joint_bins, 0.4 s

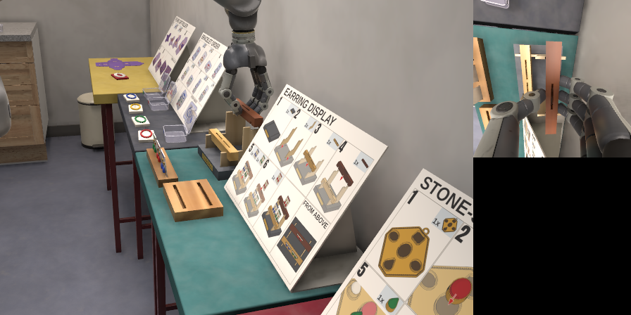R joints -29 59 -27 66 8 66 -8, 759 168 966, 8 0 -100, 98 -17 8, 19, tips 0 -22 176, 30 19 179, 0 20 178, -30 20 178. Torso joints 844. Base. Camera 127 -923 1338, 45 81 -38, 88 -47 4

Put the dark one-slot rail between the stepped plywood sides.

129 131 129 129 130 124 129 8 128 128 128 128 128 128 128 128 128 128 128 128 128 128 128 128
